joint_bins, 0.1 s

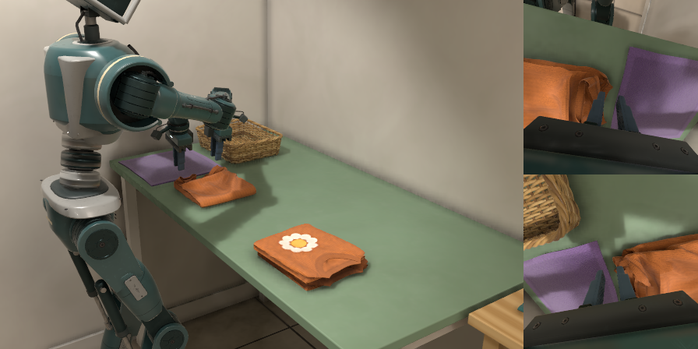R joints 68 -16 -82 47 -109 78 64, 466 168 873, -4 16 -99, -3 -99 -16, 22. L joints 66 42 -95 125 61 -92 83, 323 158 871, 4 15 -99, 4 99 15, 22. Torso joints 445. Base. Camera -479 -1603 1579, 50 79 -36, 84 -54 -1

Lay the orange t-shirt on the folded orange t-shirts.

130 130 129 132 129 131 130 52 130 129 131 131 132 125 129 50 128 128 128 128
